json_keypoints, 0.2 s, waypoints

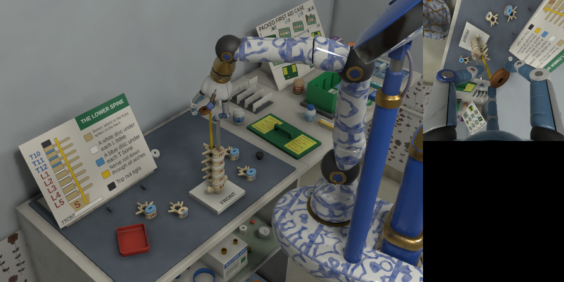R 452 96 1189, 31 -6 -95, 93 -17 32, 47, tips 0 -28 144, 31 14 146, -30 13 146. Base. Camera -268 1214 2102, 43 -67 -61, -85 -53 -1
{"arm": {"points": [414.8, 104.0, 1303.2, 420.6, 101.9, 1178.8, 483.1, 90.8, 1199.9], "thumb": [0.0, -28.1, 144.3], "index": [30.7, 13.5, 145.5], "middle": [-29.9, 13.5, 145.9]}, "base": [0.0, 0.0, 0.000]}

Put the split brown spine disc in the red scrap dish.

{"arm": {"points": [437.6, 152.9, 1300.5, 445.8, 151.0, 1178.0, 495.5, 143.1, 1192.6], "thumb": [0.0, -28.8, 144.3], "index": [21.6, 12.8, 143.8], "middle": [-20.0, 11.7, 143.6]}, "base": [0.1, 0.0, 0.000]}
